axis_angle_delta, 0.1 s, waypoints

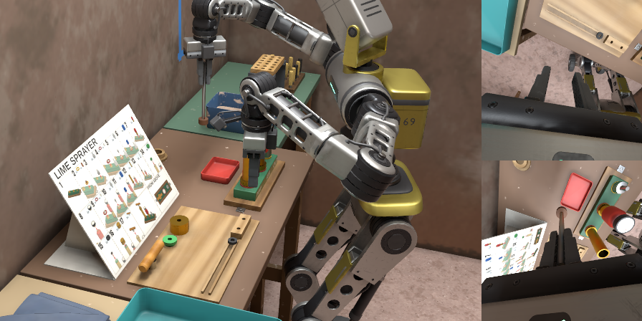R 449 -166 321, 0 0 -100, -97 -26 0, 10. L 336 334 291, 0 0 -100, -13 -99 0, 36. Base. Camera 444 1630 1021, -5 -88 -47, -100 4 4

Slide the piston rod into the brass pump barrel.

right position: -5.3 4.6 4.0; rotation: 0.03 0.01 1.00 4.3; gripper: 0.0
left position: -0.1 0.0 0.0; gripper: 3.7
base: 0.0 0.0 0.0
